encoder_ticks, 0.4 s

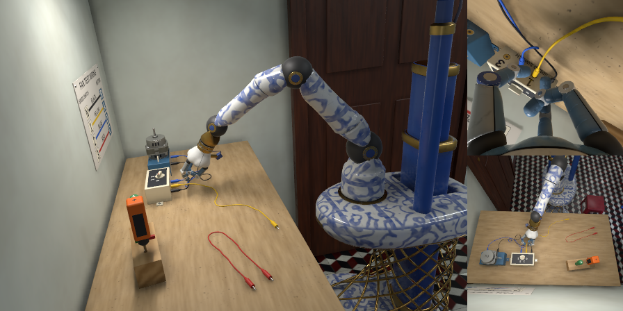R joints 5 33 -18 97 22 18 -126, 645 -214 58, 52 -22 -83, 9 97 -21, 21, tips 0 -34 142, -18 -10 95, 1 0 140. Torso joints 413. Base. Camera 613 1056 664, -11 -91 -39, -98 16 -10
2110,2420,1839,3156,2304,2252,616,21,0,-34,142,-18,-10,95,1,0,140,413,0,0,2048

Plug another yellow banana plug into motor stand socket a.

1959,2340,1690,3215,2331,2370,953,20,0,-34,142,-18,-10,96,1,0,140,413,0,0,2048
